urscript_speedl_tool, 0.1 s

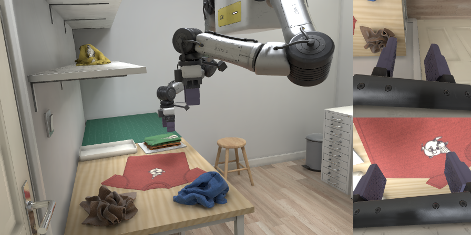R -64 367 1440, 0 100 0, 26 0 -97, 94. L 38 141 869, 0 100 0, 6 0 -100, 46. Base. Camera 576, -1 22 98, 100 6 0

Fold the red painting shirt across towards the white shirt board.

speedl(in_tool([-0.001, 0.072, 0.000, 0.00, 0.00, 0.00]), a=5) # right
rq_move(0) # right
speedl(in_tool([0.000, 0.000, 0.000, 0.00, 0.00, 0.00]), a=5) # left
rq_move(131) # left
set_base([0.000, -0.073, 0.00])
